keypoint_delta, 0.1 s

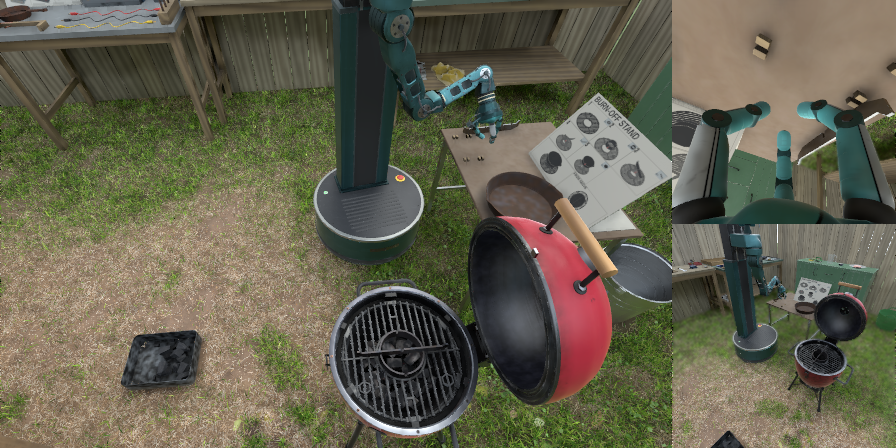R 605 874 1181, 34 94 0, -2 1 100, 38, tips 0 -28 153, 23 13 152, -24 14 153. Base. Camera 1465, -2 77 64, 100 2 0

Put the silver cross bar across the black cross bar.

R514495544504500504496499513t500500500i500500500m500500500 B500500500
